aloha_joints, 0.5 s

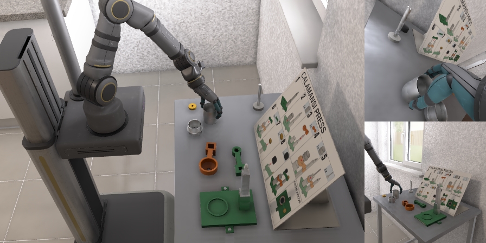R joints -52 24 -27 128 -55 30 121, 426 73 871, 0 0 -100, 71 -71 0, 66, tips 13 0 105, 18 79 105, 3 78 105. Torso joints 559. Base. Camera 383 -985 1896, -4 70 -71, 100 -1 -8
[-0.909, 0.424, -0.477, 2.232, -0.959, 0.525, 2.116, 0.82, 0.013, 0.000, 0.105, 0.018, 0.079, 0.105, 0.003, 0.078, 0.105, 0.559, 0.000, 0.000, 0.000]

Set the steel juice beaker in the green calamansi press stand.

[-0.908, 0.425, -0.477, 2.231, -0.958, 0.524, 2.116, 0.68, 0.013, 0.004, 0.105, 0.018, 0.071, 0.105, 0.004, 0.071, 0.105, 0.559, 0.000, 0.000, 0.000]
